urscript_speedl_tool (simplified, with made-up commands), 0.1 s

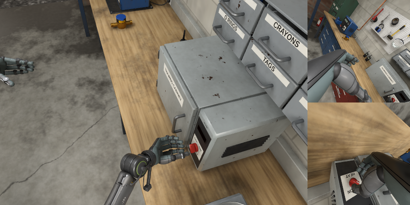R 150 862 429, 98 6 20, -18 71 68, 43, tips 18 26 148, 25 87 149, 5 86 149, -15 86 145, -33 89 130. L -521 664 669, 95 24 -20, -17 -13 -98, 114, tips 18 13 147, 25 -124 148, 5 -124 149, -15 -125 145, -33 -123 122. Camera 1867, 3 78 62, 100 -3 0

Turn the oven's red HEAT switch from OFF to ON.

right: speedl(in_tool([-0.011, 0.011, 0.063, 0.00, 0.00, 0.00]), a=5)
right: rq_move(172)
right: set_thumb([0.000, 0.000, 0.000])
right: set_index([0.000, -0.024, 0.000])
right: set_middle([0.000, -0.016, 0.000])
right: set_ring([0.000, -0.035, 0.000])
right: set_little([0.000, -0.024, 0.000])
left: speedl(in_tool([0.000, 0.000, 0.000, 0.00, 0.00, 0.00]), a=5)
left: rq_move(0)
left: set_thumb([0.000, 0.000, 0.000])
left: set_index([0.000, 0.000, 0.000])
left: set_middle([0.000, 0.000, 0.000])
left: set_ring([0.000, 0.000, 0.000])
left: set_little([0.000, 0.000, 0.000])
